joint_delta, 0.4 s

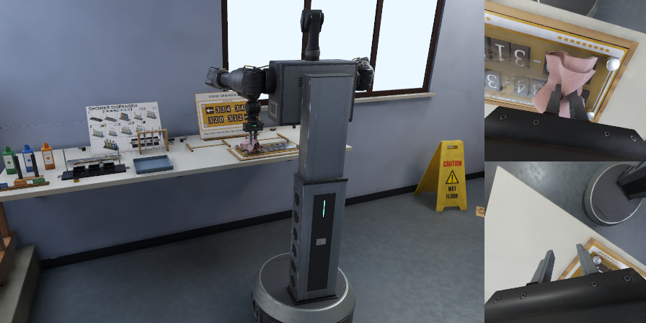R joints 96 35 -112 120 -71 -5 118, 440 -239 123, 0 0 -100, -82 58 0, 43. L joints 89 23 -114 109 -67 -8 3, 454 167 65, -1 0 -100, -16 99 0, 16. Torso joints 819. Base. Camera -1429 653 646, 92 -21 -34, -22 -98 -1

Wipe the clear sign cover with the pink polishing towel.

R500500500499500500499500 L475429508436499501513493 B500500500
